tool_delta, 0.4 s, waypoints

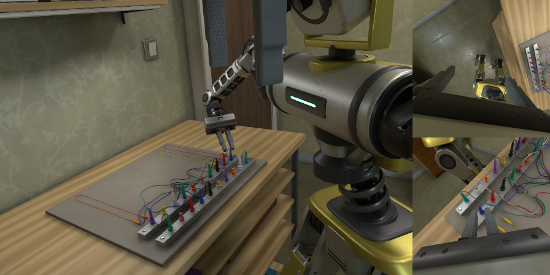R 35 439 1034, 21 67 -71, -96 0 -28, 17. L 27 44 308, 0 100 0, -29 0 96, 110. Base. Camera 1312, -3 36 93, 100 10 0

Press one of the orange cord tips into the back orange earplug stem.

R529541490507497541500 L500500501 B500500500
